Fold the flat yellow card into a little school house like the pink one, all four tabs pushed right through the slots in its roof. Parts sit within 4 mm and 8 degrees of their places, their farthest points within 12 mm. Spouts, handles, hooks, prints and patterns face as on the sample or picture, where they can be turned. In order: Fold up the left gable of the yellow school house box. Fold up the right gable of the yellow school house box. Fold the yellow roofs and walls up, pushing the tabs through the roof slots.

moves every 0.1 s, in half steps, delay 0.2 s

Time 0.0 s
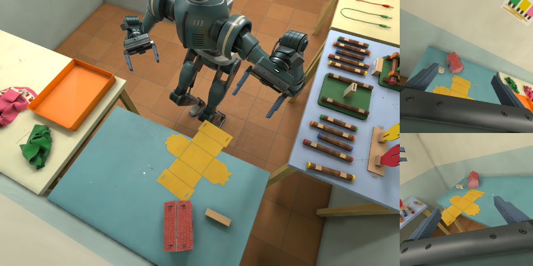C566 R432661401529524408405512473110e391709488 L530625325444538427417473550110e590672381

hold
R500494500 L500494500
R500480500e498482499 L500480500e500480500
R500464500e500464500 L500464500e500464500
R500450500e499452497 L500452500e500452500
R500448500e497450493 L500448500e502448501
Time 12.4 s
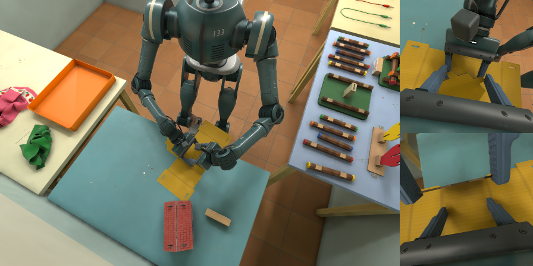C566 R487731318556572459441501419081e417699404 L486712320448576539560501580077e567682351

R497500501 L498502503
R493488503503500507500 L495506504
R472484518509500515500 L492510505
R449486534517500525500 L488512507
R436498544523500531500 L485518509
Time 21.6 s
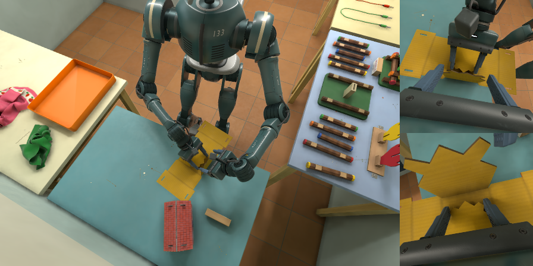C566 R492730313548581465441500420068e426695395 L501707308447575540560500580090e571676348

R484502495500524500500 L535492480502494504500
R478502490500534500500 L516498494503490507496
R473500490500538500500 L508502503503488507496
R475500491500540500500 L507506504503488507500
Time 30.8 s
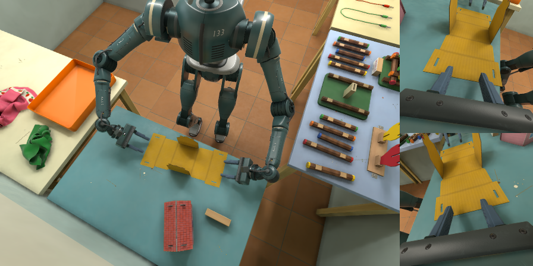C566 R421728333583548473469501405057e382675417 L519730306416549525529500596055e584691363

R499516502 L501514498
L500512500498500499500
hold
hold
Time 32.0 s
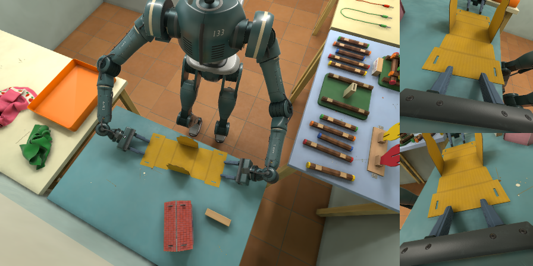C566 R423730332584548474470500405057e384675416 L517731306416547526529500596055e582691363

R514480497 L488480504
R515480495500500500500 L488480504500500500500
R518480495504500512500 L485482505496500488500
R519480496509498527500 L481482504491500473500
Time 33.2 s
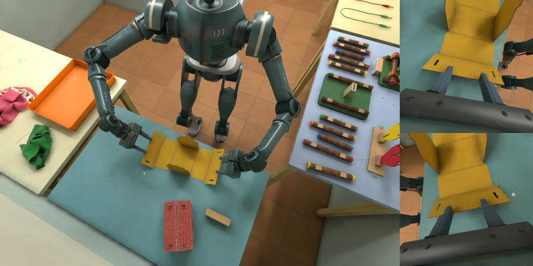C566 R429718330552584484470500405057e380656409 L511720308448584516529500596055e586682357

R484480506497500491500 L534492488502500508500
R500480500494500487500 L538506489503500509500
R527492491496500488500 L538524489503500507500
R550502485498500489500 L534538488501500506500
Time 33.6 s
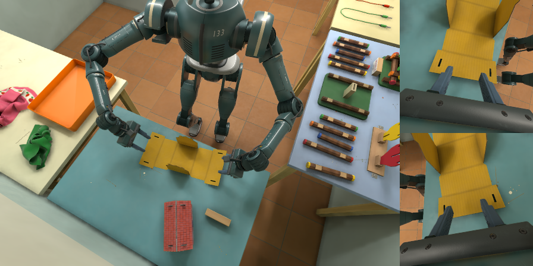C566 R427715331555582483471500404057e378656412 L517719306446583517529500596055e589681358

R573514478498500489500 L527550491
R589524472496500488500 L520552494
R598534470496500488500 L511542498
R598538470498500489500e545528453 L507528497
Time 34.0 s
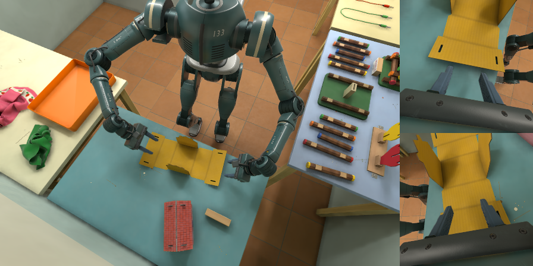C566 R441717326562576481471500404057e383660406 L523728304444581517530500596055e590683360

R594540473497500491500 L503514499500500500500
R583538475497500493500 L500504500
R556538484498500496500
R531536489
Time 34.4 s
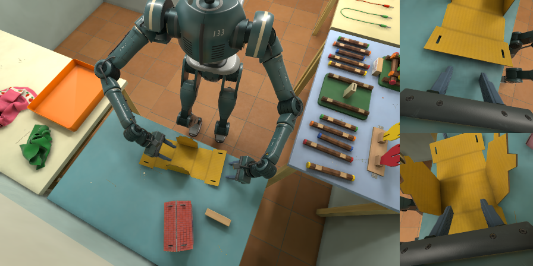C566 R461726320567572480471500404057e393667397 L524732304444581517529500596055e589684361

R512528496
R503516499 L500500500
R499512502500500500500
hold
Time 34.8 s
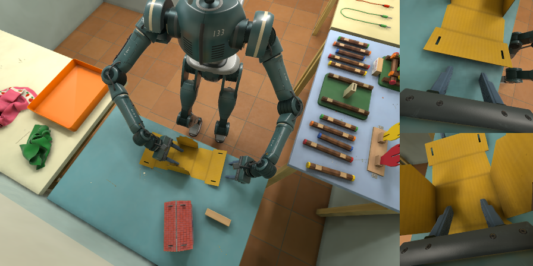C566 R465730319568571479471500404057e397670395 L523732304444581517529500596055e589684361

hold
hold
L492502502
L482500505502498501500
L473500509501498506500
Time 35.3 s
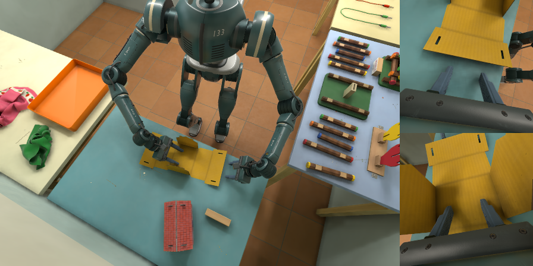C566 R465730319568570479471500404057e397670395 L523732304444581517529500596055e589684361

L470498509503498509500
L477494506505498515500
L484490502505500518500
L489490502506500520500
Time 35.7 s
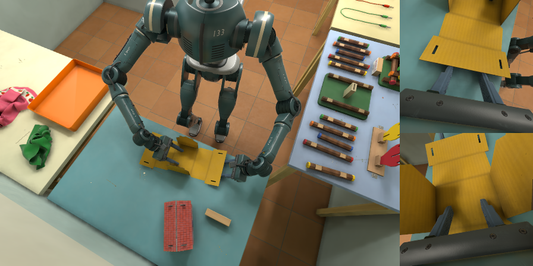C566 R465730319568570479471500404057e397670395 L517731306439577518528500596055e588686362

L486488503506500520500
L480484506507500526500e487520509
L469476508508502531500
L459478512507500526500
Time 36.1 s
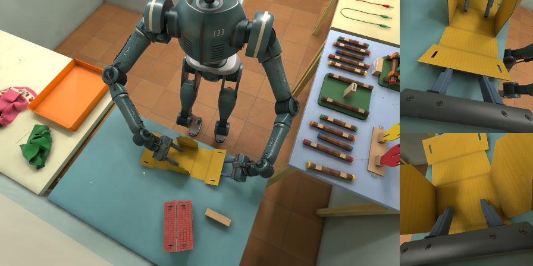C566 R465730319568570479471500404057e397671395 L514728307427565521528500596055e587689363

L448480514504500512500
L443478515499500494500
L441472514496500481500
L443464515493500474500
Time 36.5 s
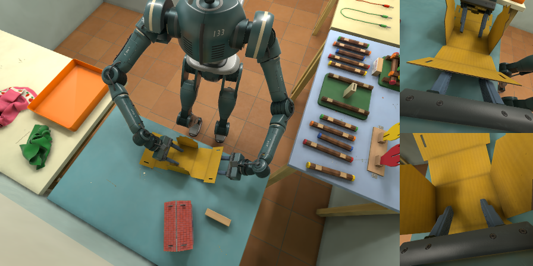C566 R465730319568570479471500404057e397671395 L504723310421557523528500596055e583691363

L444458516492500476500
L441464517494500480500
L439474518496500483500
L445484515497500486500
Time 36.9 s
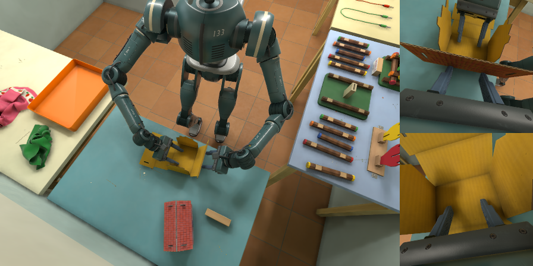C566 R465730319568570479471500404057e397671395 L492715314432571520528500596055e579687358

L455486511497500491500
L466488509
L475492505499500497500
L481494504
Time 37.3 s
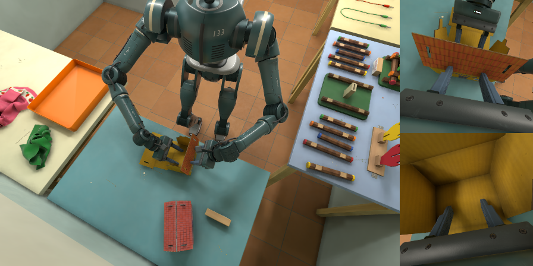C566 R465730319568570479471500404057e397671395 L482712317438576518528500596055e572685354

L486496503
hold
hold
hold
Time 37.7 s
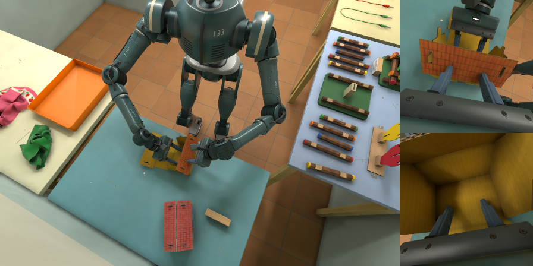C566 R465730319568570479471500404057e397671395 L480710317439577518528500596055e570685353

L496506500
R499510502 L496510500
R497498501 L497512501
R490484505 L498514499
R458474513501500503500 L498514499
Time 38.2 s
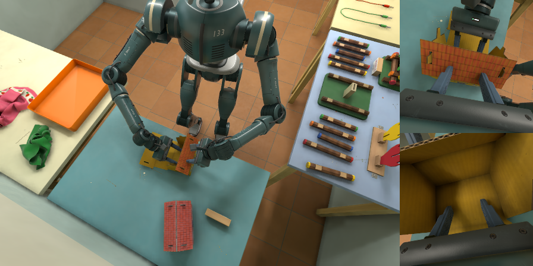C566 R465730319568571479471500404057e396670395 L479711318438577518528500596055e570685353

R423474519501498506500
R406480525501498506500
R403486528504500505500
R399488530503500507500
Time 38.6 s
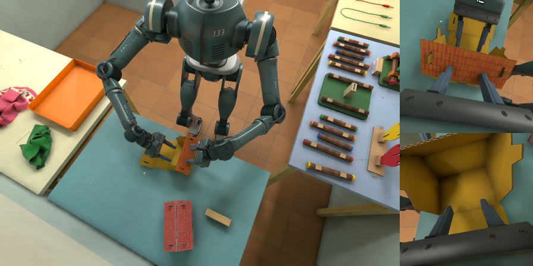C566 R452725323566573480472500404057e389666401 L479711318438576518528500596055e570685353

R399488528503500507500
R402490527503500507500
R404496526503500509500
R421516523503500509500
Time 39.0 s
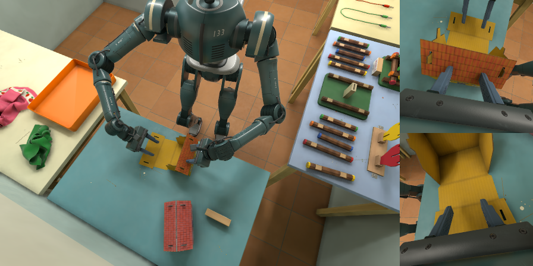C566 R431722329562576481471500404057e381662411 L479711318438576518528500596055e570685353

R443538515503500509500e495496508
R470544509503500507500
R489534502501500506500
R500522500
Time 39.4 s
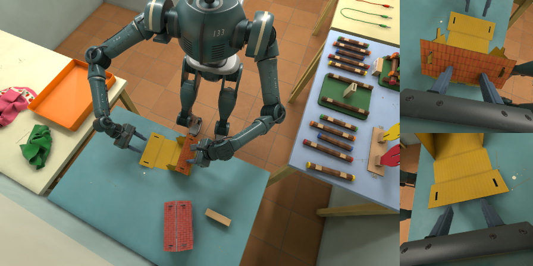C566 R418728333557580483471500404057e379661414 L479711317438576518528500596055e570685353

hold
hold
hold
R508502495
R515500491499498497500
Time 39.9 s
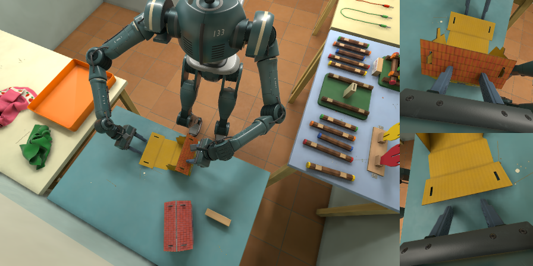C566 R418730333556581483471500404057e379662413 L479711317438576518528500596055e570685353

R521496490498498489500
R522492492494500480500
R523486494492500471500
R526480493491500466500
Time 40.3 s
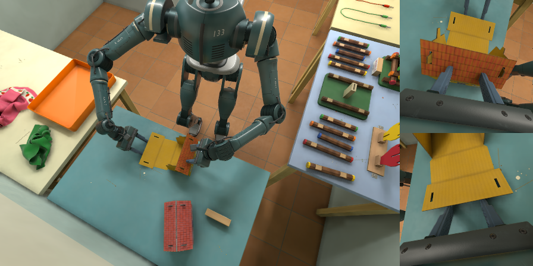C566 R422730332562576482472500404057e380664413 L479711317438576518528500596055e570685353

R530476491491500463500
R536476488490500467500
R546482484495500482500
R553486484499500497500
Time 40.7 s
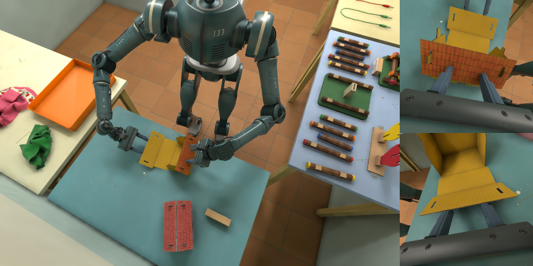C566 R428725330579557477472500404057e382670414 L479711317438576518528500596055e570685353

R554476483504500512500
R551466483505500522500
R551460483505500525500
R554462483506500523500
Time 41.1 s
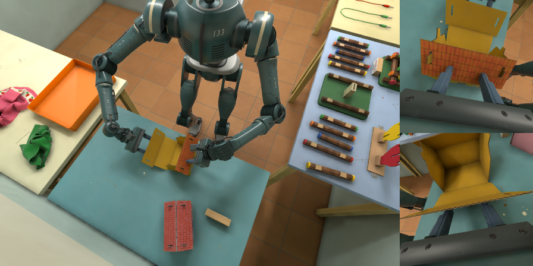C566 R439719326575562478472500404057e383667410 L479711318438576518528500596055e570685353

R557468482506500520500
R557476485505500515500
R549484487502500511500e520476465
R539490487502500508500e518476469
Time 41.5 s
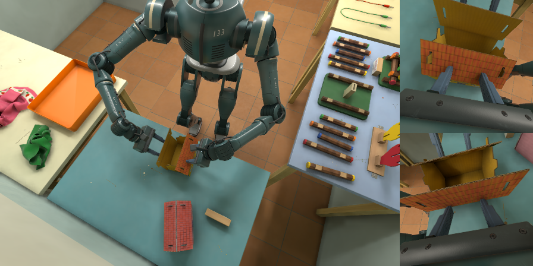C566 R451712323565574481472500404057e386659402 L479711318438576518528500596055e570685353

R531490489502500504500e516484475
R524492492502500501500
R519492493500500500500
R512496496
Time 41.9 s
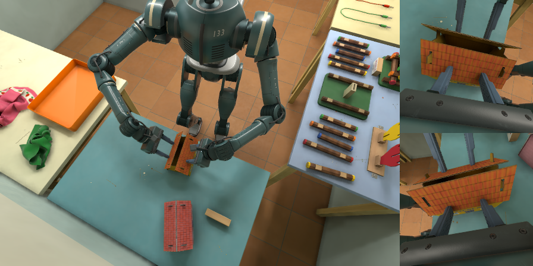C566 R458710321562577482472500404057e389656396 L479711317438576518528500596055e570685353

R507498497
R504500498
hold
hold
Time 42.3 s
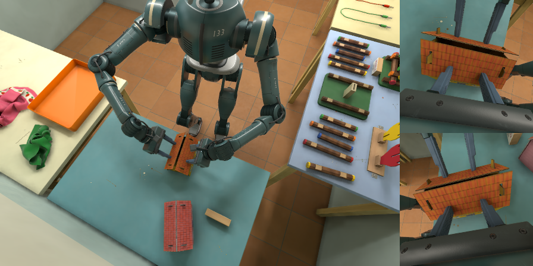C566 R459709321561577482472500404057e390655395 L479711317438576518528500596055e570685353

R509510497 L494516501
R517518496 L488520504
R518520495 L482522505
R522524495 L480526506500500500500
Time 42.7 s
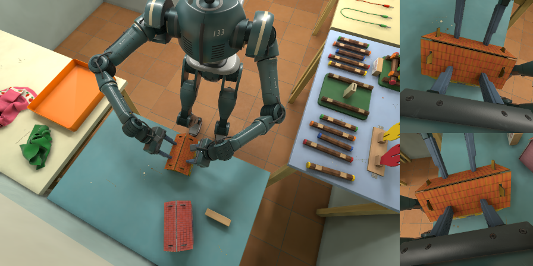C566 R460710320561577482472500404057e390656395 L479711317438577518528500596055e570685353

R523526494 L477526506
hold
hold
R514514497 L488514504
R500500500 L500500500
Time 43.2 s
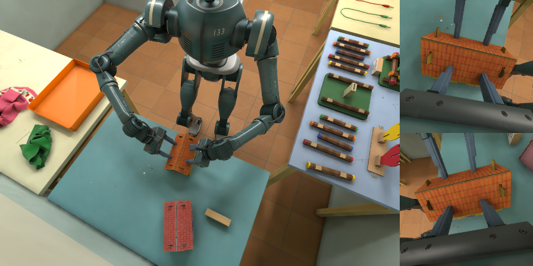C566 R460710320561577482472500404057e391656395 L479711317439577518528500596055e569685353

R480480506 L520478494
R454458513 L547458485e531488501
R429448521498500499500 L572448477501500503500e544482502
R417454522499500497540 L582454477501500503540e550480504
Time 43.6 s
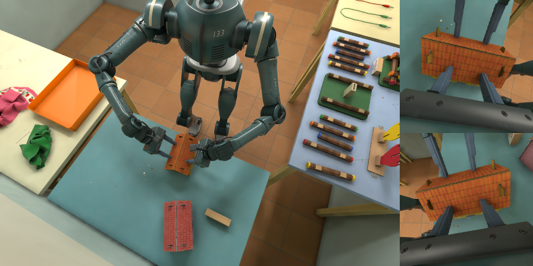C566 R457707321562577482472500404057e387654398 L482708316438577518528500596055e573683353

R414460523499498497540 L584456473501500503540
R417460522499498497540 L583460475501500503540
R421462523499500497539 L580462476501500503540
R428466520501500498500 L573466478501500503534
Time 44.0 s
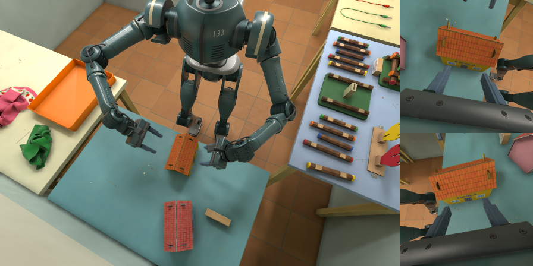C566 R440697326563575482473500404076e379650408 L499698311437575519528500596072e583679354

R445476515 L554474483
R469486508501498498500 L533486490
R483494504 L515494495
R494500501500500500500
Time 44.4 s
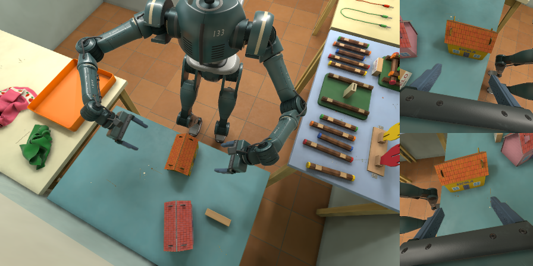C566 R427690330564575482473500404101e376648414 L512692307436574519528500596108e589675354

hold
hold
hold
hold
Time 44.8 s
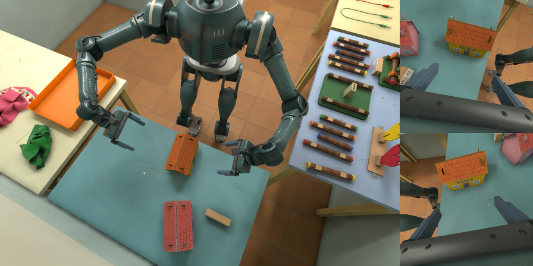C566 R425690330564574482473500404110e376648414 L513691307436574519528500596110e589675355

hold
hold
hold
hold
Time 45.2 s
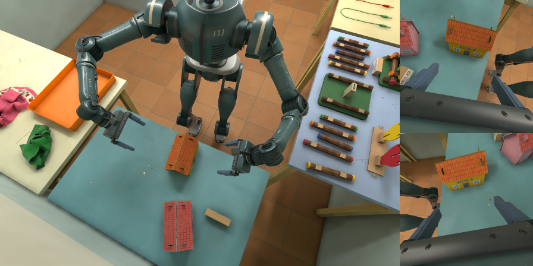C566 R425690330564574482473500404110e376648414 L513691307436574519528500596110e589675354

hold
hold
hold
hold
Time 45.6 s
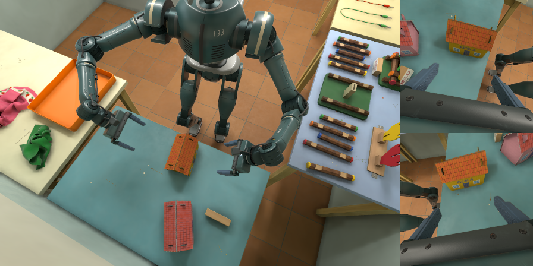C566 R425690330564574482473500404110e376648414 L513691307436574519528500596110e589675354

done
